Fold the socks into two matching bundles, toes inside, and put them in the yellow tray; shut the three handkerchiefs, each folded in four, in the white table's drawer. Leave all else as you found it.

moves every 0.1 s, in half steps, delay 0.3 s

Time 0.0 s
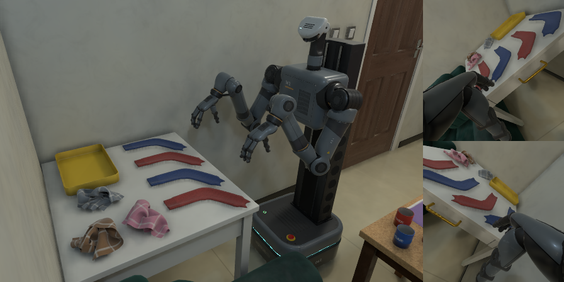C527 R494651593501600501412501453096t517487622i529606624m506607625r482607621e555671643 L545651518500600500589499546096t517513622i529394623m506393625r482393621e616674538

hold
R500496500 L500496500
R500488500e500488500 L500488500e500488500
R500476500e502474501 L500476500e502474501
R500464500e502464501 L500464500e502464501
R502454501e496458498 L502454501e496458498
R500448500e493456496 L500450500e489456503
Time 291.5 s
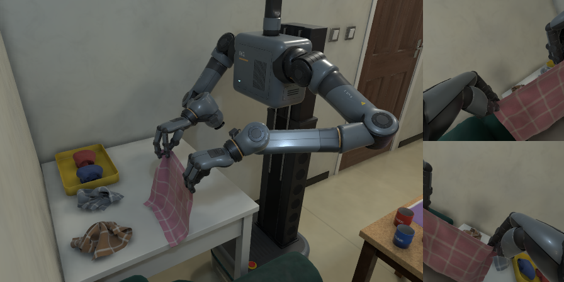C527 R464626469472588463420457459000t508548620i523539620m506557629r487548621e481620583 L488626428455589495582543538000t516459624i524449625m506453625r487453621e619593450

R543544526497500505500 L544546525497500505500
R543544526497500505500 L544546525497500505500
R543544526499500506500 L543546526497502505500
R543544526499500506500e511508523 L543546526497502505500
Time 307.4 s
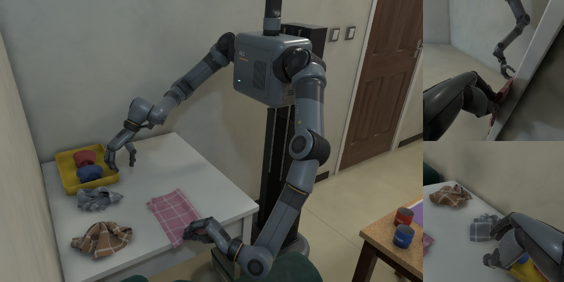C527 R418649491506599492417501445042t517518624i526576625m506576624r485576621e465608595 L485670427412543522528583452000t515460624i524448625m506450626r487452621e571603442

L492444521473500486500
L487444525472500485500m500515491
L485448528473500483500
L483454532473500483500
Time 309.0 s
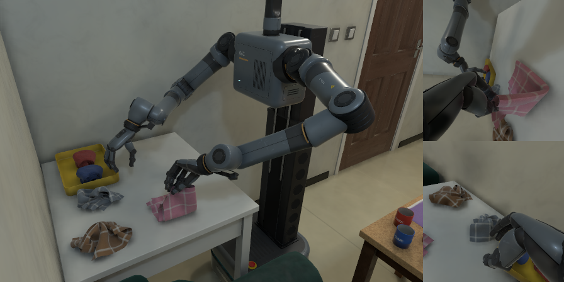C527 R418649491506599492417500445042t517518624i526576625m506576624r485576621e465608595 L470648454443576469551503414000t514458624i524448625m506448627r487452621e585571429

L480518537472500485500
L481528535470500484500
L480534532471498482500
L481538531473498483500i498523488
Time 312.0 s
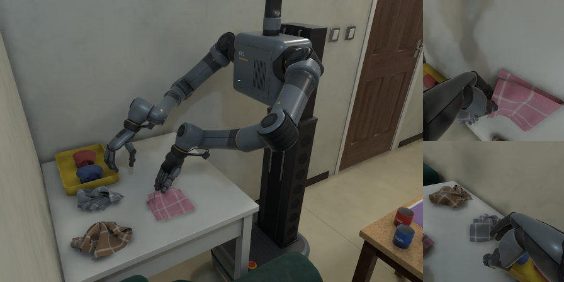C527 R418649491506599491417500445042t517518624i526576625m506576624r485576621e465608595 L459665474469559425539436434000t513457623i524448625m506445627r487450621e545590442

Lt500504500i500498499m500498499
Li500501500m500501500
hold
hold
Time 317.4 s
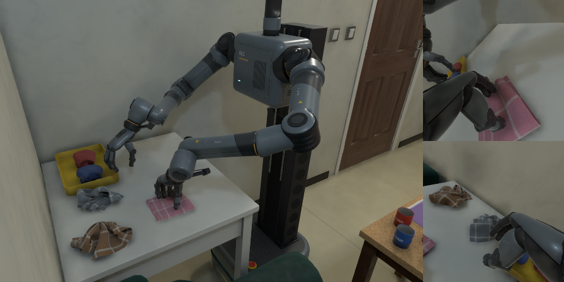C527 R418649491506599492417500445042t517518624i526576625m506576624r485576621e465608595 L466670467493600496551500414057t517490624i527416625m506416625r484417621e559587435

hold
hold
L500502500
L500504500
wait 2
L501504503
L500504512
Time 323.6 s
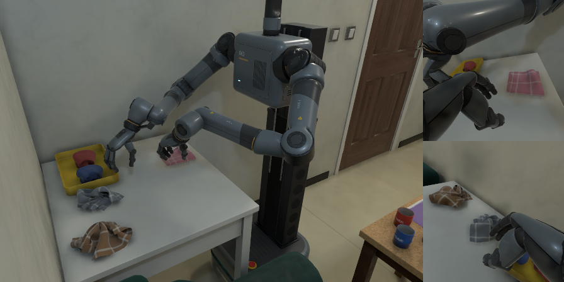C527 R418649491506599491417500445042t517518624i526576625m506576624r485576621e465608595 L467647507514594531590501456046t517485624i526422625m506422625r485422621e563603443

L507484427520474494500
L506486429520474494500
L506486429520476494500
L506486438519478495500e529484492
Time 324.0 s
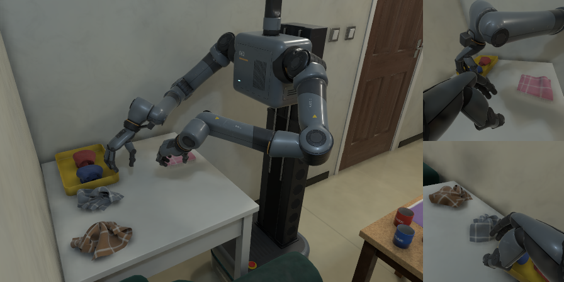C527 R418649491506599491417500445042t517518624i526576625m506576624r485576621e465608595 L468642489510586549597502477046t517485624i526422625m506422625r485422621e575599439

L505490454514482497500
L503494472508490498500
R502500501
hold
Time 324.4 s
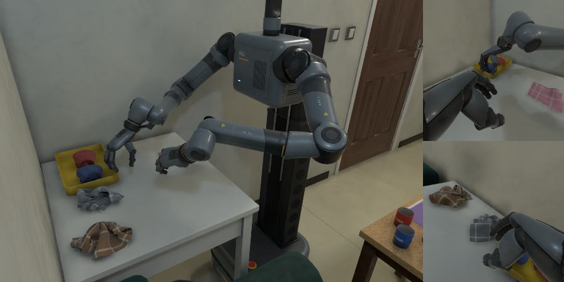C527 R418649491506599491417500445042t517518624i526576625m506576624r485576621e465608595 L469639475503578562600500495046t517485624i526422625m506422625r485422621e582596438

hold
hold
R499500497500496500500t500506500i499493500m500495500r501494500 L509500489495502504500t500503500i500497500m500497500r500497500
R497500493499490502500t500512500i499488500m500489500r501488500 L519498474489504510500
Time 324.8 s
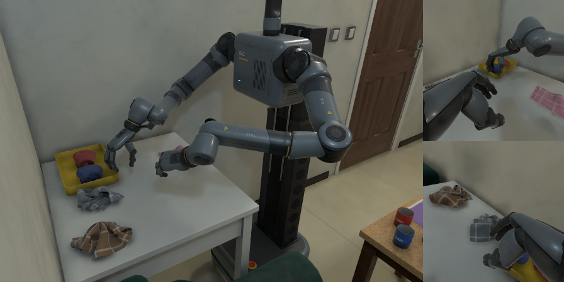C527 R418649491506599491417500445042t517518624i526576625m506576624r485576621e466608595 L470638473501576564600500498046t517485624i526422625m506422625r485422621e582596438

R495500490501484503500t500512500i499487500m500488500r501488500 L528500458483506516500
R495500490501482503500t500511500i499493499m500489500 L537502448478508520500
R494500487498480503500t500503500i499494499m500495500r501494500 L541502445477510521500
R494502487498478503500t500503500i500497500m500496500 L540504447477512521500
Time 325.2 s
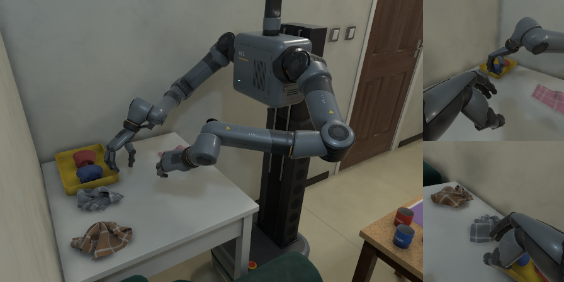C527 R418649491505599491419499442032t517522624i526570625m506572625r485571621e465608595 L471638470499579561600503496050t517486624i527420625m506420625r484420621e585595437

R493504489498480503500t500503499i500497500m500499500 L538506450478510520500
R495504490498480503500t501513496i499493498m500496499 L535506451478510520500
R495504490500480504500t500502499i500498499m500499499 L536508454477510521500
R495504490501480503500t501508498i500495499m500497499 L535510456477510521500
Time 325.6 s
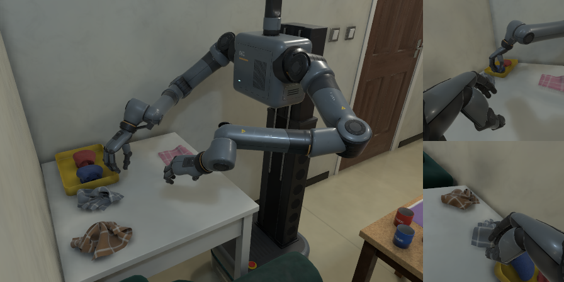C527 R416650488504600492430497429013t517531624i525561625m506561625r486561621e463605594 L480639456489588546597520486052t517487624i527419625m506419625r484419621e598591438

R495504490499478502500t499495502i500504501m500501500 L533512457477510521500
R495506490498480503500m500501501 L532512459477510521500
R495506490498480503500 L532514463477510521500
R495508490498480503500t500497501 L531514465477512521500
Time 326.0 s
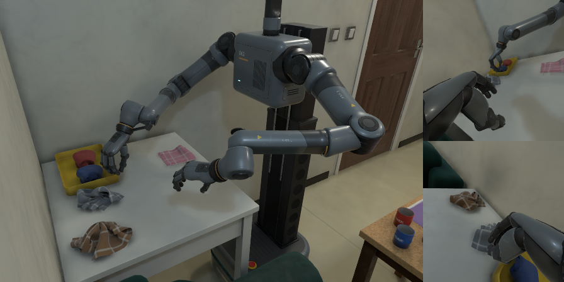C527 R415651485503600492440496420004t517538622i524557624m506559624r486560621e462603592 L487641447478592533592531476052t517487624i527419625m506419625r484419621e604591440

R495506490498480503500 L530514467478510520500
R495506490499480502500 L529516468480510521500e520520524
R494510491499482502500 L528520470489508526500e513536532
R495512492500482504500 L527524467497506531500e504552540
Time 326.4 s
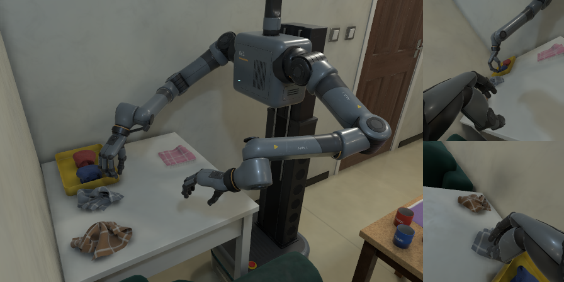C527 R414652483502600491456493411010t517534624i525560624m506560625r486560621e460600590 L494644437463591518582541461052t517487624i527419625m506419625r484419621e612595447

R495516492498482503500 L526530469502504532500
R494516491499484502500 L527532472503504533500
R495522492499486502500 L526538474503506533500
R495524492498484503500 L525542475502506532500
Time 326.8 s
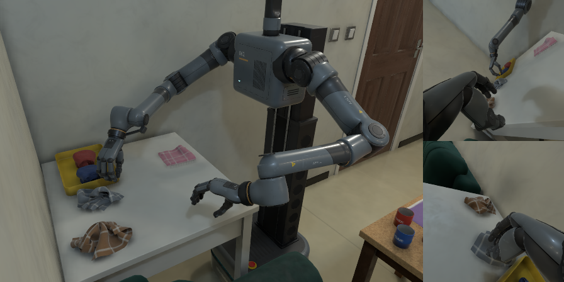C527 R412655481501600491469492405010t517533624i525560624m506560625r486560621e459598587 L500648430445582514570555455052t517487624i527419625m506419625r484419621e614605455

R494526494498484503500 L522544476502504532500
R495528492498484503500 L523546479502504532500
R495530492499484502500 L522550480502506532500
R494530494499486502500 L520550482503506530500
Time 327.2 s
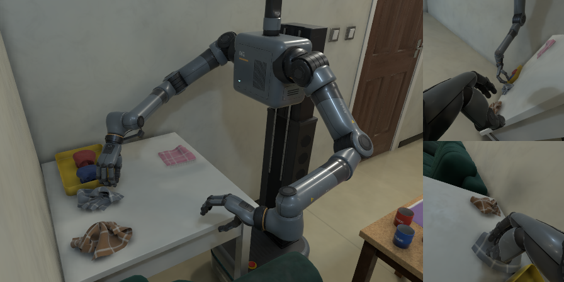C527 R411660479500599489482490402010t517533624i525560624m506560625r486560621e459598582 L505656424427566518553571454052t517488624i527419625m506419625r484419621e606615461

R493524496501488503500 L514542485501504524500
R497518498501490503500 L509530494501502517500
R499508497 L504514498
R500502500 L502504501
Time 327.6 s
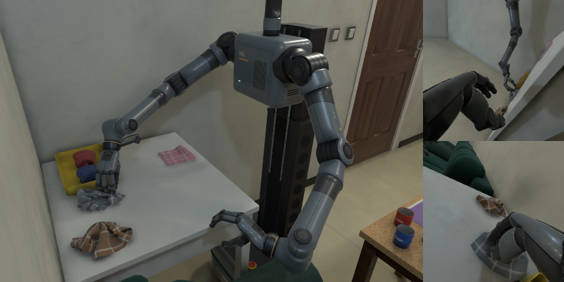C527 R410666477500599489493489401010t517533624i525560624m506560625r486560621e460597575 L509666420414546522533582454052t517488624i527419625m506419625r484419621e591619459

hold
L500500500500500500500
hold
hold
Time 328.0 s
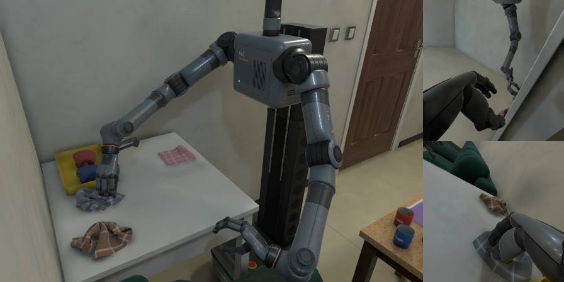C527 R410668477499599489496489401010t517533624i525560624m506560625r486560621e461597573 L510668419412541523527584454052t517488624i527419625m506419625r484419621e588619458

hold
R501500503
R499508502
R500516500
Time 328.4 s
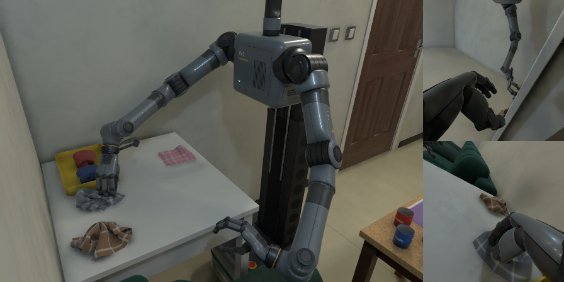C527 R410668477499599489496489401010t517533624i525560624m506560625r486560621e461597573 L510668419412541523527584454052t517488624i527419625m506419625r484419621e588619458

R501512498
R500508500
hold
R500504500r500500499
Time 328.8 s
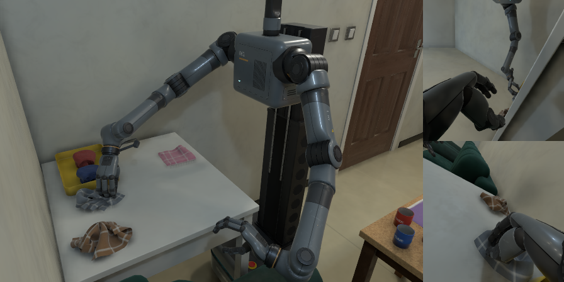C527 R410670477499599489496489401010t517533624i525560624m506560625r486560621e462597572 L510668419412541523527584454052t517488624i527419625m506419625r484419621e588619458

R500504500m500501500
hold
hold
hold
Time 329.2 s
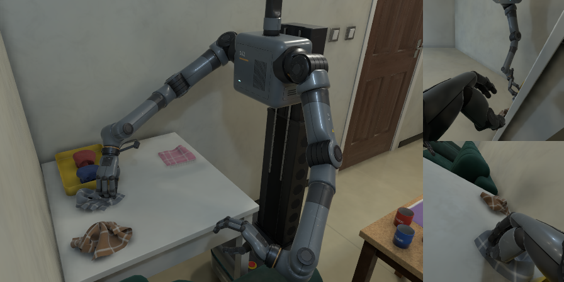C527 R410670477499599489496489401010t517534624i525560624m506560625r486560621e462597572 L510668419412541523527584454052t517488624i527419625m506419625r484419621e588619458

hold
R508504502503502499500
R522504506507504500500t499499500
R538504511511506497500
R556504516511512497500r500500501
